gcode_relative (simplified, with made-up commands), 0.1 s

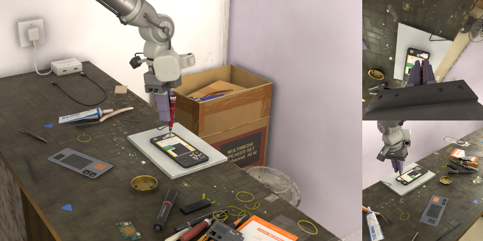R 659 -139 77, 2 -15 -99, 94 34 -4, 10. Camera -110 -1078 667, 59 68 -45, 76 -65 1

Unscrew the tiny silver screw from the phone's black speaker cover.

G91 G1 X-0.9 Y-1.5 Z0.1 A0.8 B0.4 C8.6 S1.5
